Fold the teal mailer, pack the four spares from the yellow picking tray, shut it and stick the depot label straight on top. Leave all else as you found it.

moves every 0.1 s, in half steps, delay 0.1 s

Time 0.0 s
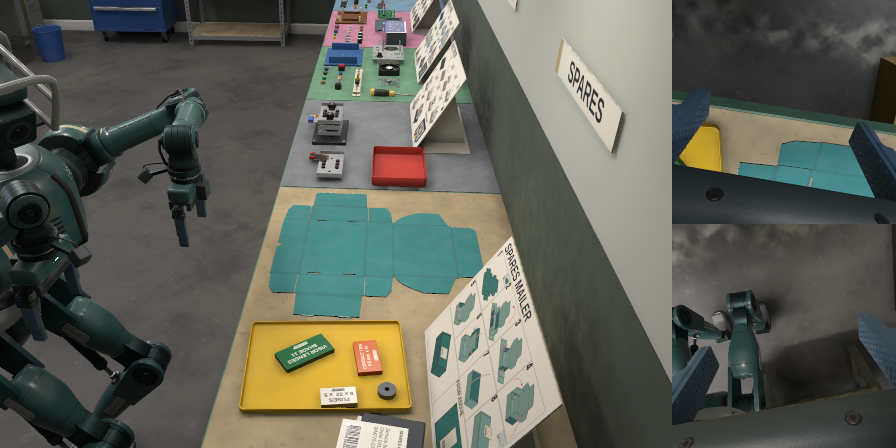C533 R382674453501600501487501401110e326654416 L421689539499600500513500599110e409646612

hold
R500496500 L500496500
R500482500e500482500 L500482500e500482500
R500466500e500466500 L500466500e500464500
R500452500e500454500 L498452500e500454500
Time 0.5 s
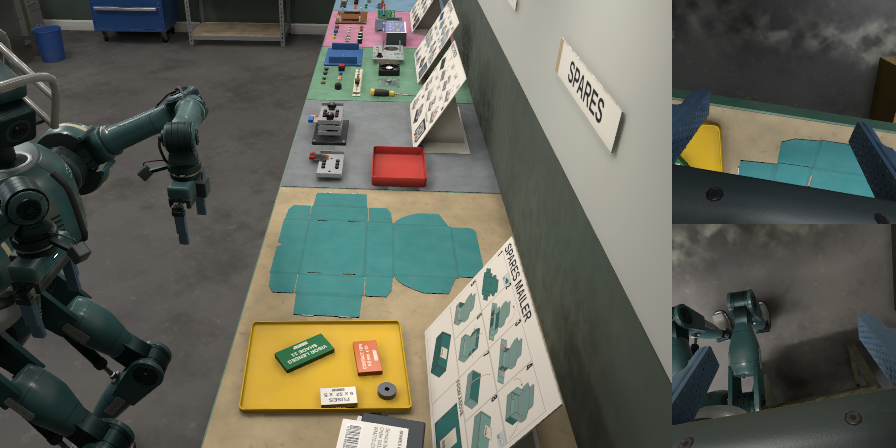C533 R382670453501600501487501401110e326650416 L421685539499600500513500599110e409642612

R500446500e502452502 L500446500e498452498
R500452500e502456502 L500452500e498456498
R500462500e500462500 L500462500e500462500
R500464500e500462500 L500464500e502464500
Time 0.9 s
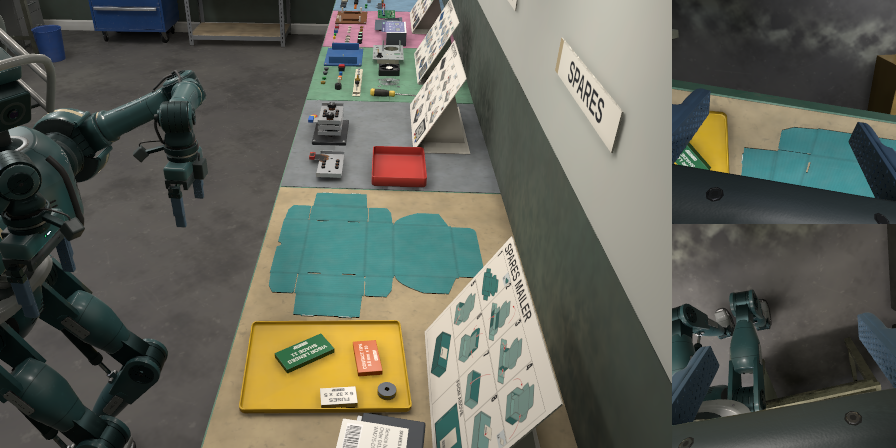C533 R382660453501600501487501401110e326640416 L421674539499600500513500599110e408632611

R500462500e500460500 L500462500e500460500
R500464500e500462500 L500464500e500460500
R500474500e498468498 L500474500e502466502
hold
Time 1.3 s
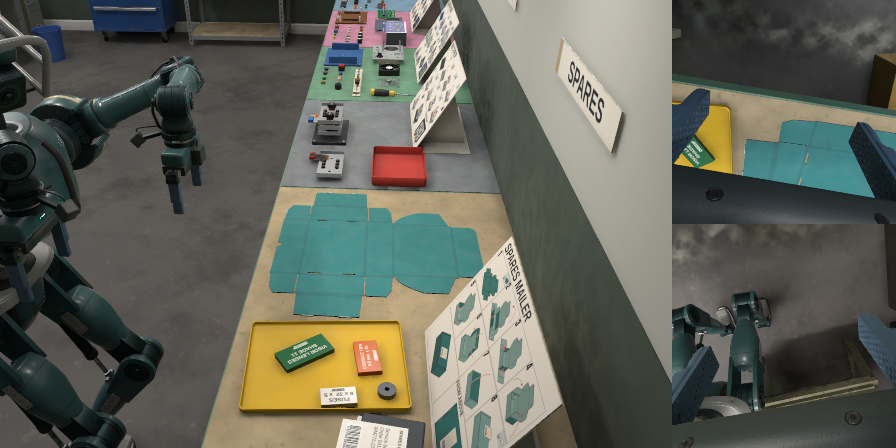C533 R382653453501600501487501401110e326634416 L421667539500600500513500599110e408626611

hold
R500500500 L500500500
hold
hold
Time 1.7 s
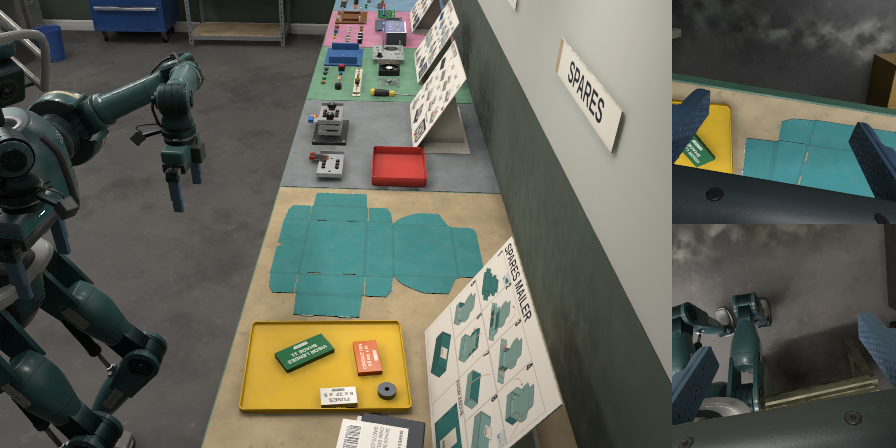C533 R382652453501600501487501401110e326632416 L421667539499600500513500599110e409624612

hold
B502503500
B504508501
B506513502
B509517503
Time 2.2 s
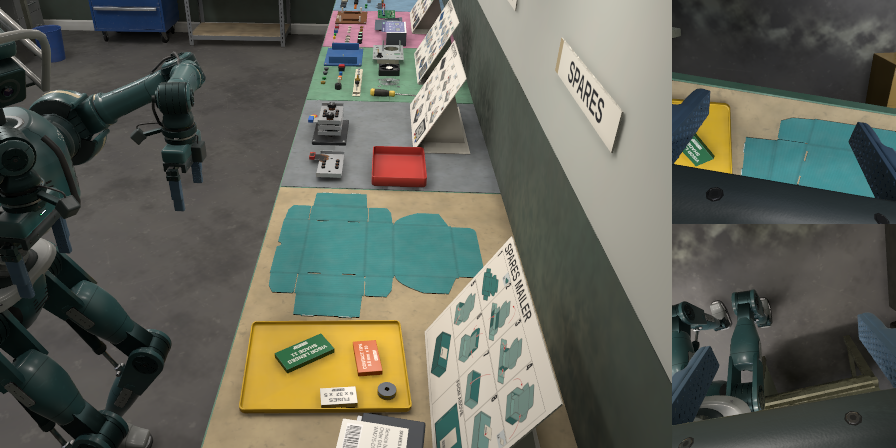C533 R383652454501600501487501401110e327632417 L422667540500600500513500599110e410624613

B511522503
B514526503
B515530504
B517533505
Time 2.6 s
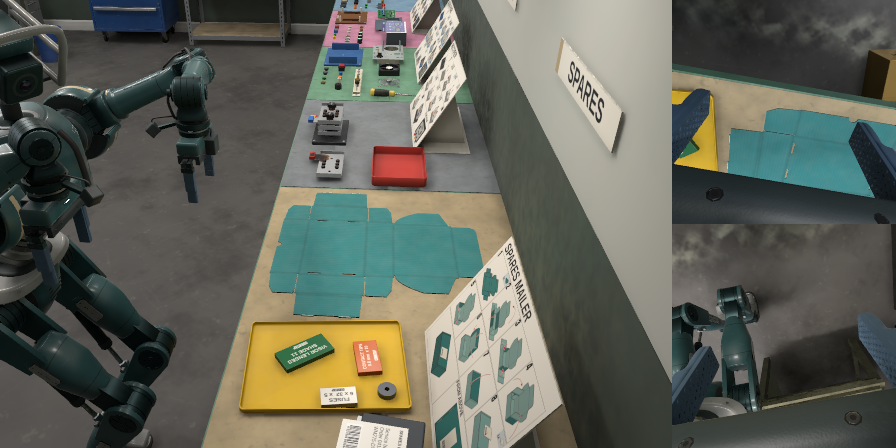C533 R389652463501600501488501401110e334632426 L428667549500600500512500599110e415624622

B517534505
B518535505
B519537505
B519537505
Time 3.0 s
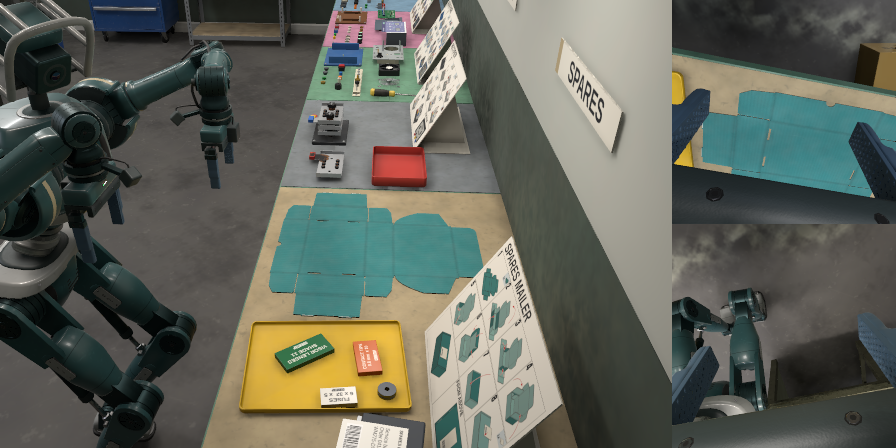C533 R402652480501600501490501401110e348632443 L438667567499600500510500599110e425624641

B519537505
B518535505
B517533504
B515529504
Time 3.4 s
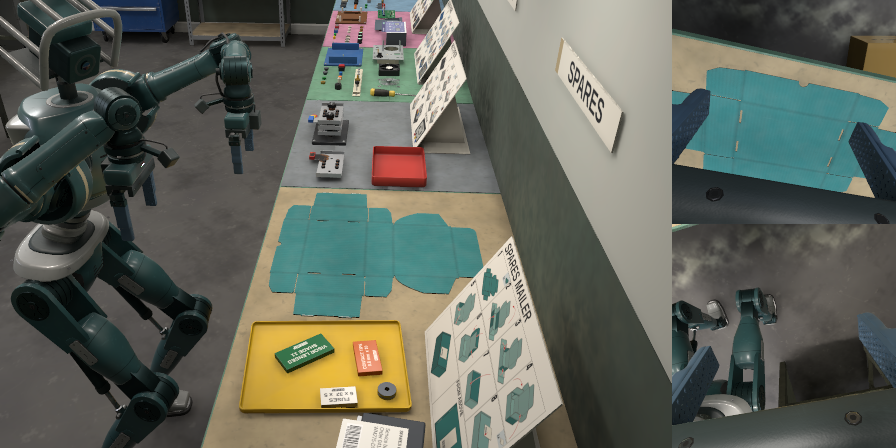C533 R413652496501600501491501400110e359632458 L448667584499600500509500600110e434624657

B513527504
B511523503
B510519502
B508514502
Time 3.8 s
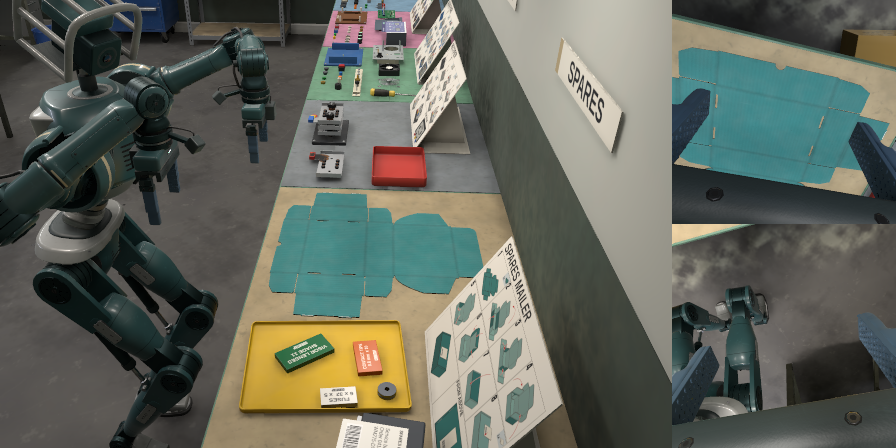C533 R419652506501600500492501400110e365632466 L454667594499600500508500600110e438624666

B505509502
hold
hold
hold
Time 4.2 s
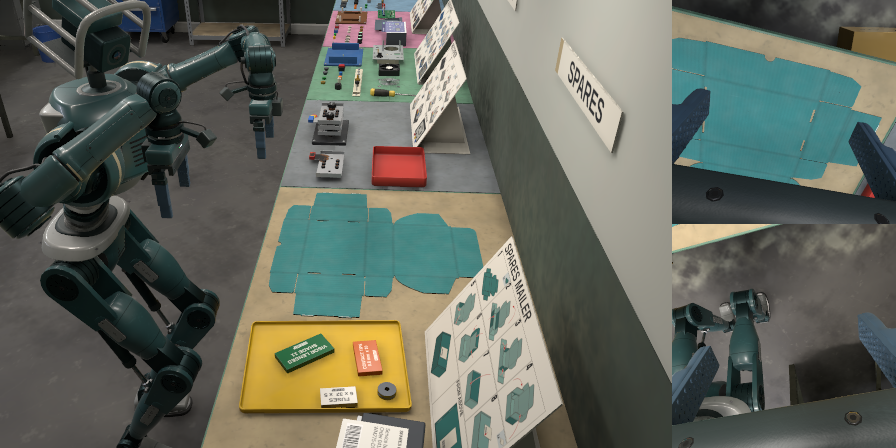C533 R423652511501600500493501400110e369632470 L457667599499600500507500600110e440624671

hold
hold
R537522509505516495475 L529520517495482495460
R578544516508532489500 L561542533488464490460
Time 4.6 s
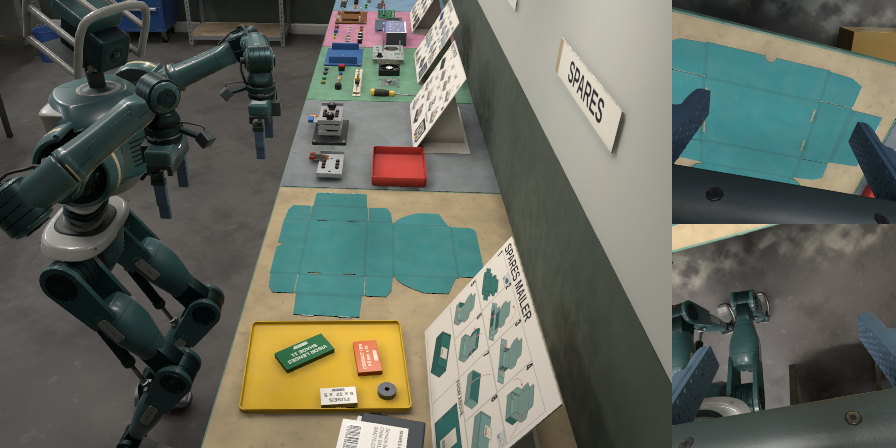C533 R422652510501600501493501400110e368632470 L457667599499600500507500600110e440624670

R606560523510540488500 L585560548484452487460
R617564527513546484500e542482514 L592564553482448485460
R621568526515550482500e550482517 L594564555480446484460
R624568524513550482500e557484520 L594564555480444484460
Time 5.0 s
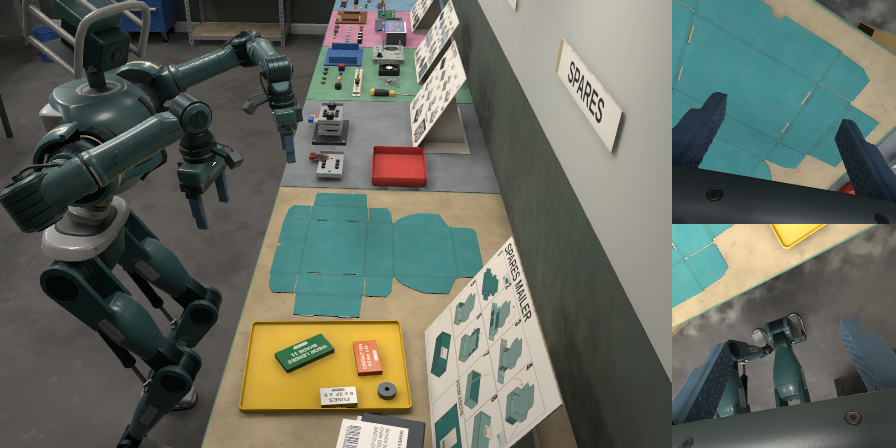C533 R446665515512599507461512409085e379628473 L475680609512599490471513595077e440633685

R624568524513548482500e563488523 L596564556482444485460
R624568524513548482500e568492528 L595564558482446485460
R622566522513548482500e573498533 L593562557483446483460
R622566522513550482500e579506538 L595564558483444483460
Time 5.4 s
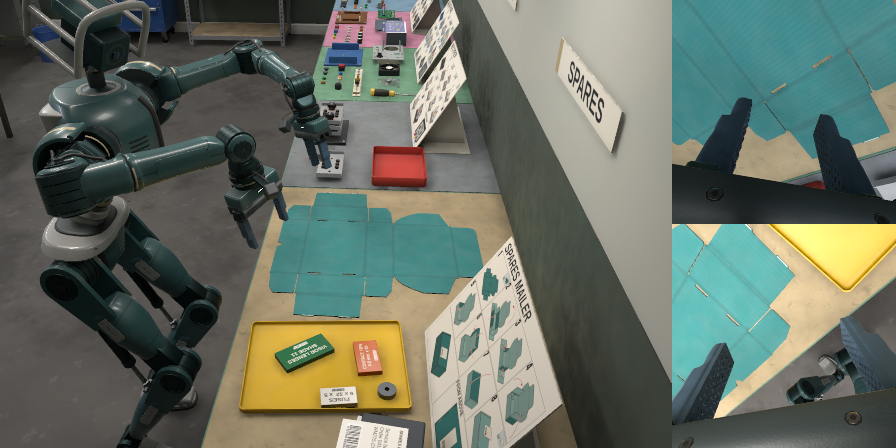C533 R469678520525596510437524426085e390626478 L493692620526595486441528576045e439640691

R622568522515550482500e581510545 L595564558481444482463
R624568522515550482500e583524549 L595564560481446482500
R624566522513548482500e584540554 L593562559482446485500
R624566522513550482500 L591560557482446485500
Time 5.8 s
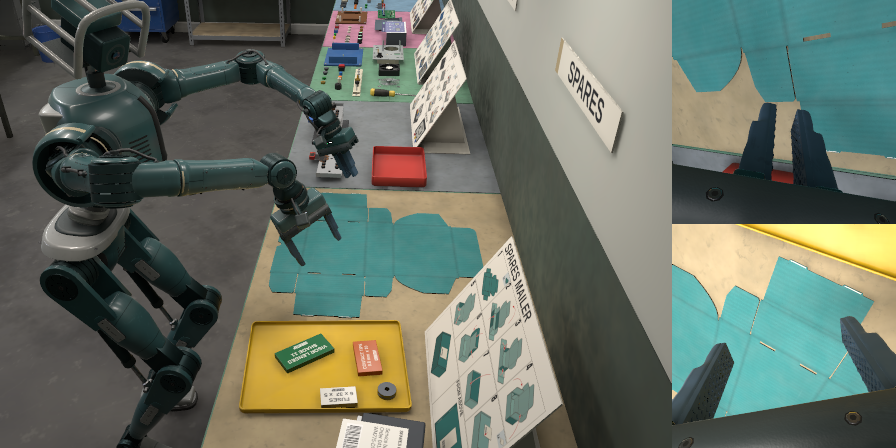C533 R495693524539592508418539457085e407629487 L513707633544589488421544542009e438648694

R622566520513550482500 L577552546484454487500
R618564521513548482500 L556540536488466490500
R600552518511540484500 L531518518495482493500
R575538513508530487500
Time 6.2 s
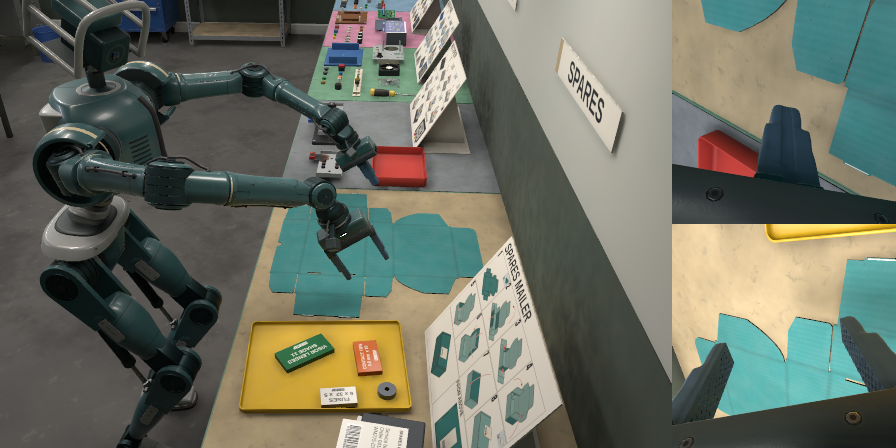C533 R524709529552585499415552496085e428643508 L531719645555583495417555507000e441657689

R539518507503516492500
R514506502501506496500
L500500500
L500500500
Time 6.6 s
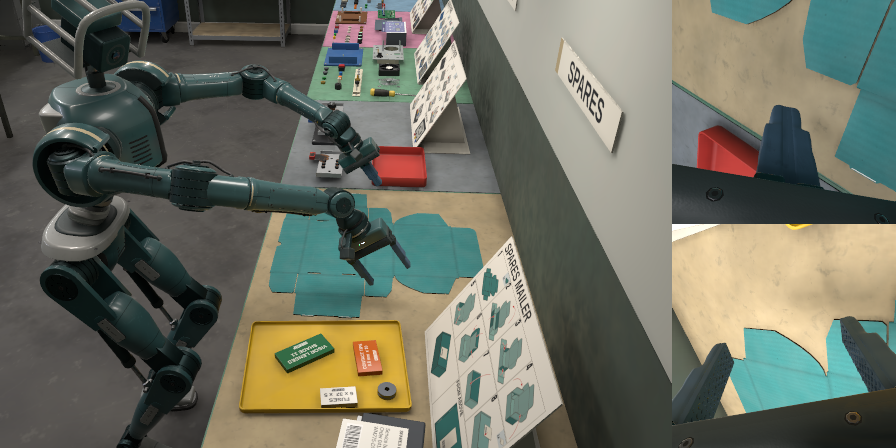C533 R531713530555583496417556506085e431646513 L531719645556583496417556506000e441657689

R500504500 L498504500
R496524497 L494526501
R492550497 L489550504
R492562497 L487560504
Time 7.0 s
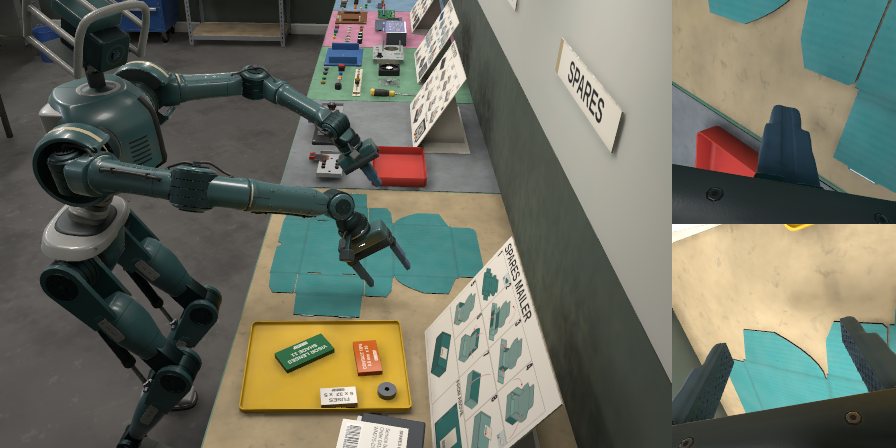C533 R531715530556583496417556506085e431647512 L530721645556583496417556506000e441658689

R493558495 L487558504
R492548497 L489548502
R494536499 L493536503
R498522502 L498520500
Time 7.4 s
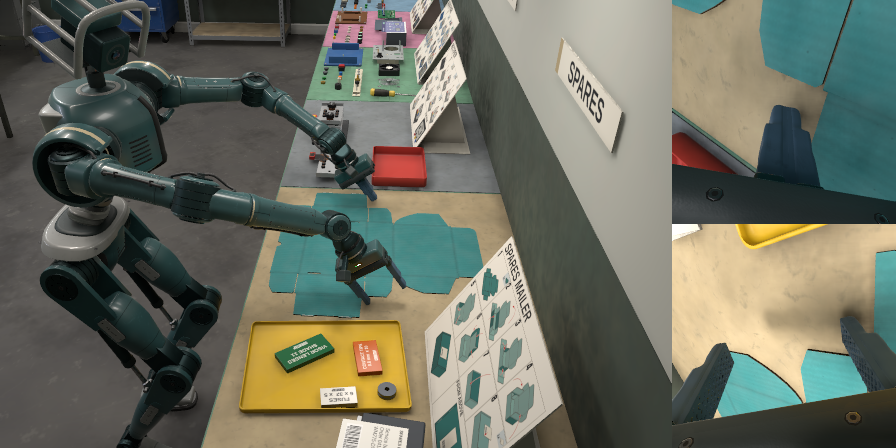C533 R529727529556583496417556506085e432653512 L528733645556583496417556507000e440663690

hold
L502506498
hold
R497520504 L500506498
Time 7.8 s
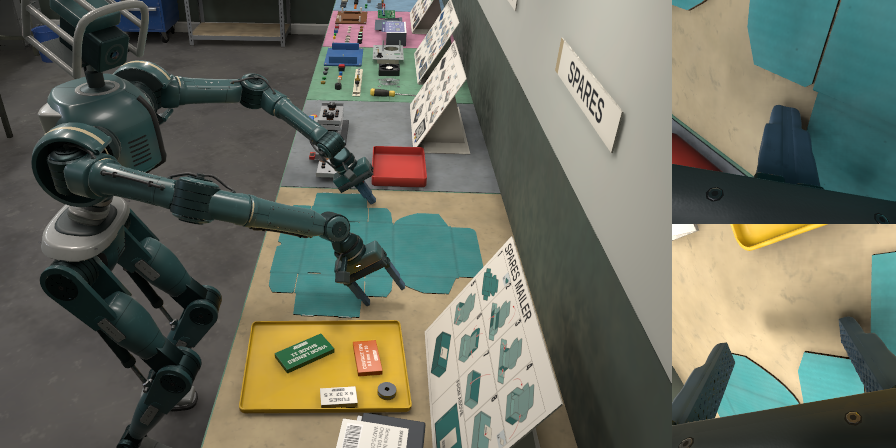C533 R529727529556583496417556506083e432653513 L527734646556583496417556506000e440664690

R487514516 L490504500
R474506530e494488487 L478504500
R463504534 L465504504
R459506525 L460504509
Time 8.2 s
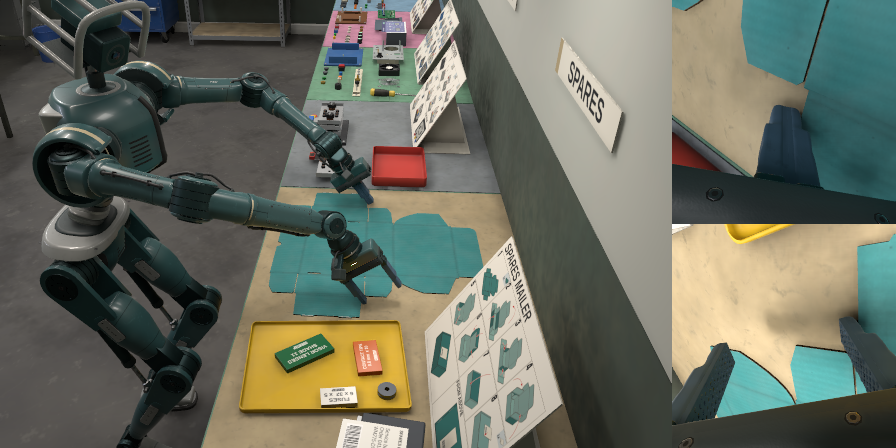C533 R526727532556583495418556506084e431652511 L525734646556583496418556507000e439664692

R452508518e480490466 L453506512
R442506516e477496459 L445506513
R438506515 L439508513e477488541
R440506516 L438508515
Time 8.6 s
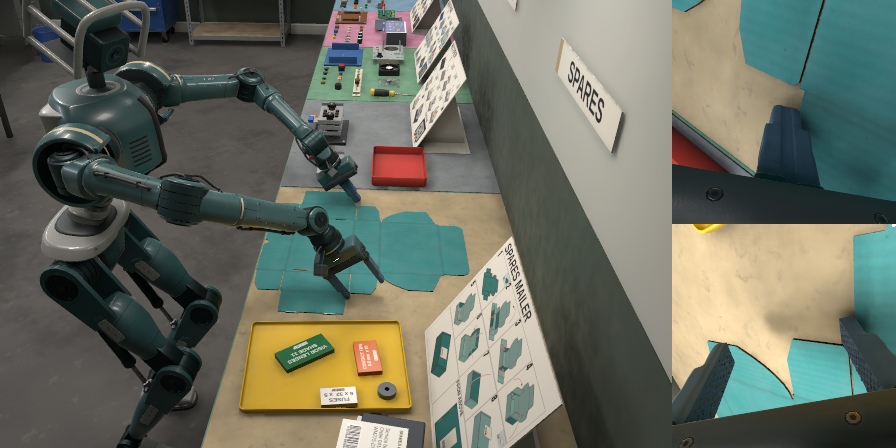C533 R514727536556582496418557506084e426648503 L513734648557582496418557506000e434662702

R447506513 L447508515
R458504509 L457506511
R478486500 L477488506
R490468500497494504500 L488468500497496504500
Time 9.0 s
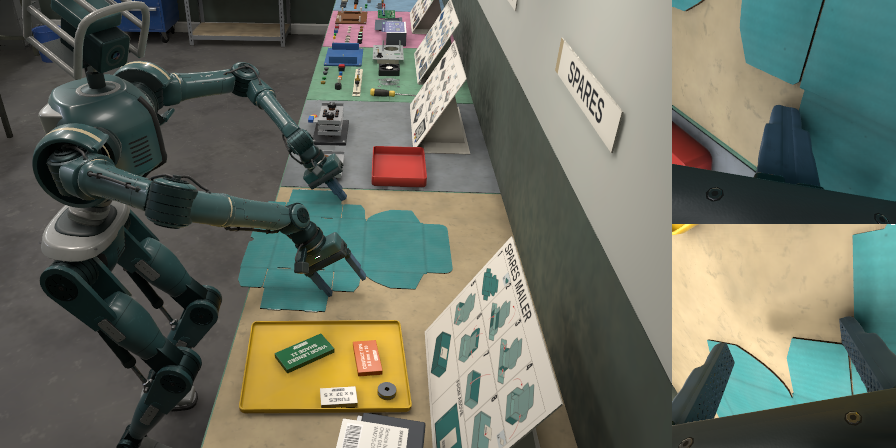C533 R506727538556583496418556506085e423647499 L505734650556582496418557506000e430661706

R470470531489466518500 L458452484481474507500
R437486566478436533500 L412452468465450512500
R420496583473420540500 L391456462459440515500
R418500583473418540500 L391458460457438515500e480498523
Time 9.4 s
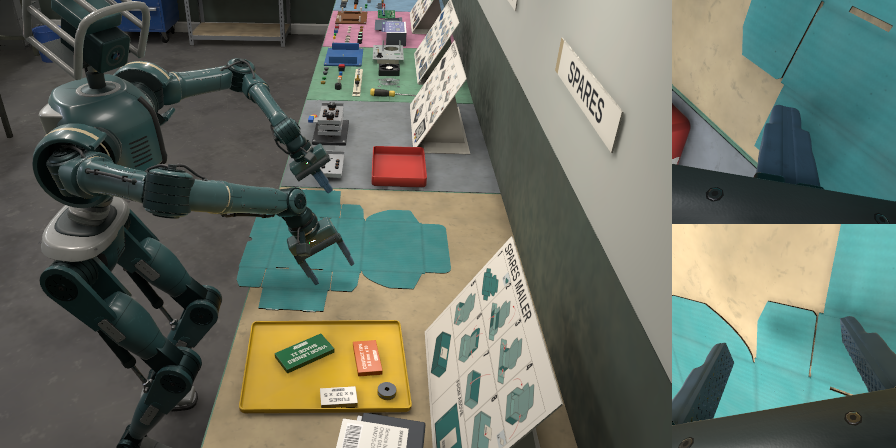C533 R497722547542591502413541473085e423641499 L492724646552585494417550476000e427659711

R424504582475418540500 L390462456457438515500e488498512
R431510579479416539500 L389466452457436515500e495504505
R446522578487414538500 L392484444459438513500e508518491
R460530576493414537500 L396500435461438511500e523532472
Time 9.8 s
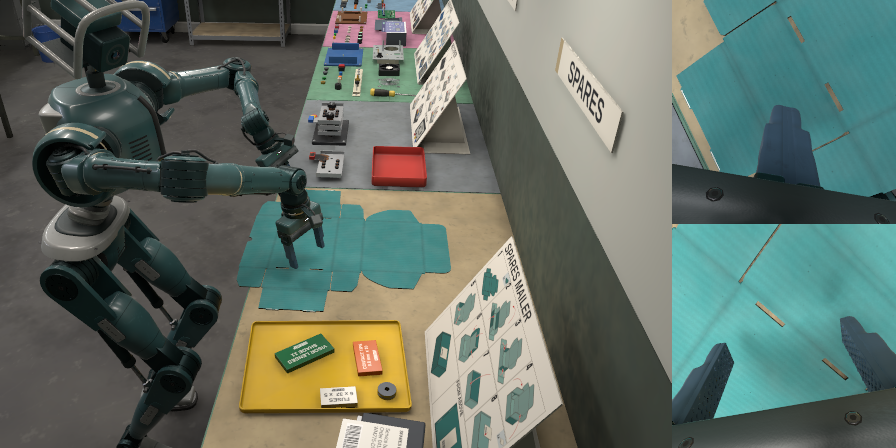C533 R482723564513599502440509420085e428639509 L469716636547587490436527428000e424659714

R474534568500420536500 L401514428464440510500e538542448
R482536558503430531500 L405524426466442508500
R490542535504458521500 L415544430475448504500
R496544511502486513500 L426560438482454497500
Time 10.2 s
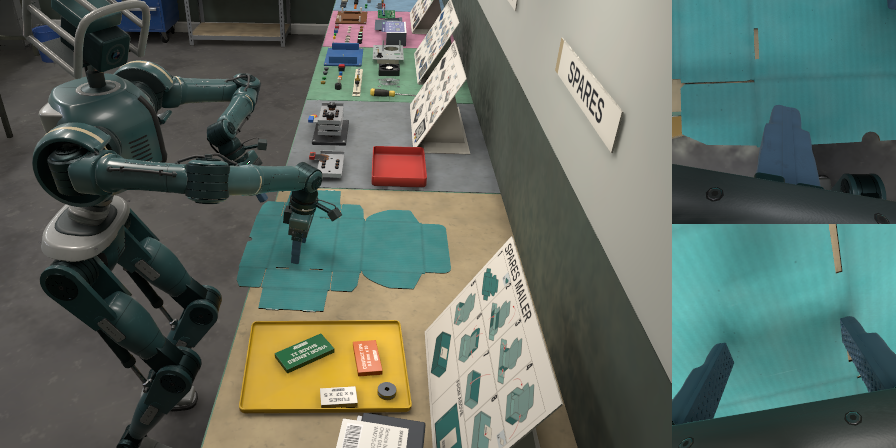C533 R476731578486599501490500400085e436649524 L447720620547587488473502404000e431669704

R500530498 L449562456493468493500e522566412
L470556474501482492500e518532432
L490536490503494494500e513506462
L500514498
